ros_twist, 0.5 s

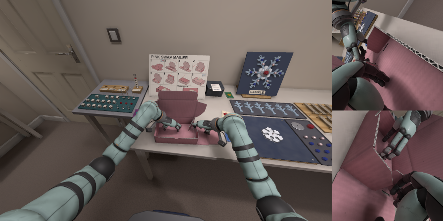R 553 -134 14, 26 -1 -97, 43 90 11, 29, tips 13 11 91, 13 68 91, 5 36 62. L 543 28 15, 18 0 -98, -4 100 -1, 61, tips 11 -5 104, 16 -78 105, 3 -79 105. Base. Camera 175 8 535, 70 8 -70, 10 -99 -2

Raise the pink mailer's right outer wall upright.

right_twist: {linear: {x: -0.009, y: -0.085, z: 0.006}, angular: {x: 0.34, y: 0.33, z: 0.27}}
right_gripper: {position: 0.028}
right_thumb: {thumb_x: 0.000, thumb_y: 0.000, thumb_z: 0.000}
right_index: {index_x: 0.000, index_y: 0.000, index_z: 0.000}
right_middle: {middle_x: 0.000, middle_y: 0.000, middle_z: 0.000}
left_twist: {linear: {x: 0.000, y: -0.001, z: 0.000}, angular: {x: 0.00, y: 0.00, z: 0.00}}
left_gripper: {position: 0.066}
left_thumb: {thumb_x: 0.000, thumb_y: 0.002, thumb_z: 0.000}
left_index: {index_x: 0.000, index_y: 0.000, index_z: 0.000}
left_middle: {middle_x: 0.000, middle_y: 0.000, middle_z: 0.000}
cmd_vel: {linear: {x: 0.000, y: 0.000}, angular: {z: 0.000}}
